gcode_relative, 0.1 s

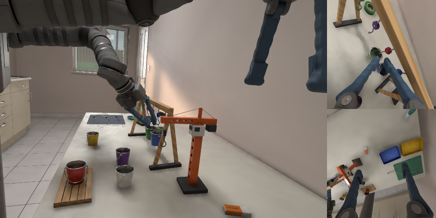R 451 -652 1120, 0 0 -100, -52 -85 0, 124. L 546 -166 926, 66 1 -75, 51 -73 45, 13. Camera 151 -777 1114, 59 79 -18, 81 -58 8

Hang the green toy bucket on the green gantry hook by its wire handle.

T2 G91 G1 X2.2 Y0.1 Z-2.2
